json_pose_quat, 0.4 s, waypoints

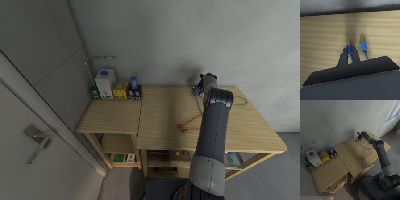R 781 -178 24, 41 13 -90, 29 -96 -1, 14. Base. Camera 25 156 658, 72 3 -69, 4 -100 0
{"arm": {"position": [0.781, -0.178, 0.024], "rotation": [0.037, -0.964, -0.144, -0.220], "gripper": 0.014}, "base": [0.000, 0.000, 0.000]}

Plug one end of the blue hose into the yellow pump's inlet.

{"arm": {"position": [0.767, -0.125, 0.076], "rotation": [0.053, -0.967, -0.123, -0.218], "gripper": 0.000}}
